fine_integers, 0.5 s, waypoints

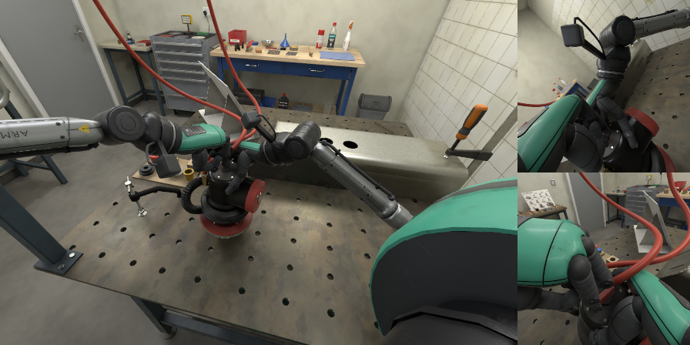R 476 -197 207, 14 63 -76, 97 -24 -2, 77, tips 9 5 124, 21 95 125, 2 98 126, -14 97 121, -27 88 110. L 455 -191 254, 9 -31 -95, -12 94 -32, 0, tips 21 -44 80, 17 -49 125, 6 -43 73, -10 -40 66, -22 -38 60. Base. Head -32 38. Camera 92 -47 563, 64 -42 -64, -53 -85 2
47580,-19701,20729,-20490,-15945,-7301,7717,930,468,12366,2118,9523,12488,213,9846,12574,-1378,9677,12118,-2723,8805,10956,45467,-19060,25404,-2047,30231,-4926,0,2075,-4394,8024,1720,-4858,12478,607,-4277,7312,-986,-4038,6633,-2190,-3833,5991,0,0,0,-5596,6620

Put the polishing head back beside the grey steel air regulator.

47217,-19660,21276,-20528,-16031,-7268,6253,2090,6581,10329,2091,6518,12430,420,7072,12250,-1265,8916,12196,-2742,8824,10906,45345,-20828,26115,-1817,27339,-7804,0,2073,-4404,8007,1700,-4932,12487,605,-4292,7326,-988,-4004,6632,-2212,-3867,6029,-4,11,0,-5591,6619
